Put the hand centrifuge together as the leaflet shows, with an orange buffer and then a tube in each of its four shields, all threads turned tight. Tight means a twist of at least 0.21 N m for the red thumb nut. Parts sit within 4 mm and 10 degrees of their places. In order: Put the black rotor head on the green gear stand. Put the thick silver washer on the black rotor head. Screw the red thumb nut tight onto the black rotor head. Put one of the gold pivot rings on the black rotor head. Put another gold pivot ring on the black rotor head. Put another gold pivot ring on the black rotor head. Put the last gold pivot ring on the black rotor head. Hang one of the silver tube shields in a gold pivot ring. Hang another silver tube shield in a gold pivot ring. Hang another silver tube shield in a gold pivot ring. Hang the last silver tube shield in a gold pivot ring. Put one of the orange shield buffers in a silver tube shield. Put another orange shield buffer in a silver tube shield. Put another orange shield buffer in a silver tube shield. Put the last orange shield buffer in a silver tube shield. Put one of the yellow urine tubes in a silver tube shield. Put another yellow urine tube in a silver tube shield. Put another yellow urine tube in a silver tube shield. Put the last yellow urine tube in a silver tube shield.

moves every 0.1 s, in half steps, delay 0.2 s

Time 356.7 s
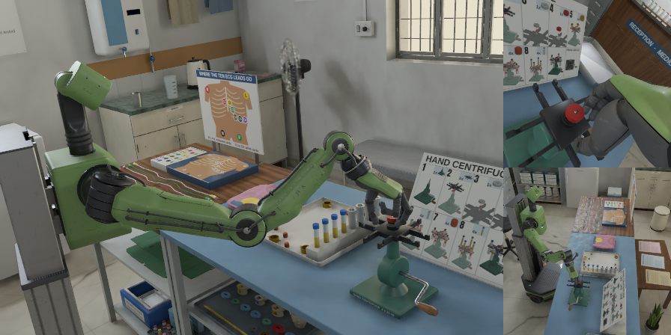C520 R567643533501600500595499467037t515521625i524574625m506572625r490540566e484637530

R540500512500484500500i500501500
R500498524i500501500m500501500
R489498539500496497500
R501500547501492499500t503500500
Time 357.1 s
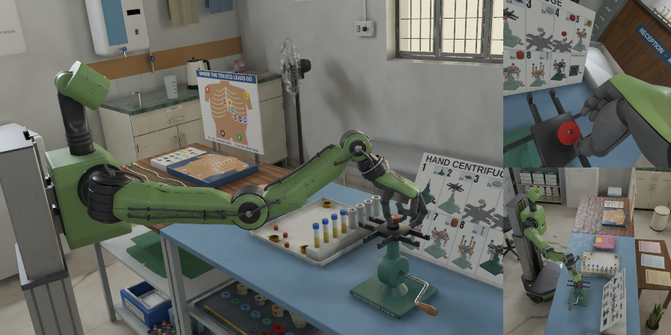C520 R576643533499600500598501478036t513521624i524572625m506572625r490540566e487627534

R522500541500486500500t505501500
R531500531500482500500t507504500
R504500525500492500500t506508499
R464500524500506500500t503509499
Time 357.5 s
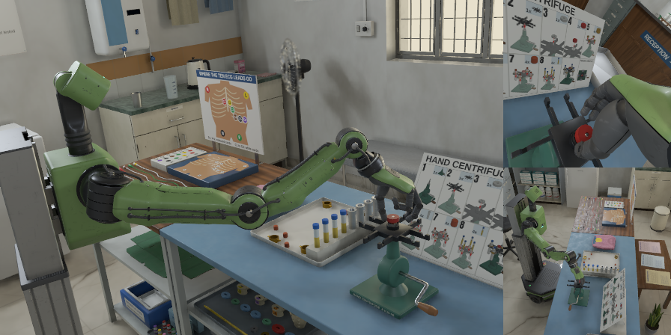C520 R576643540500600500599500483043t512515625i524572625m506573625r490540566e487626537

R436502529500512500500t499503500
R452500511501510499500t498499500
R488500486500508500500
R508500456501510501500
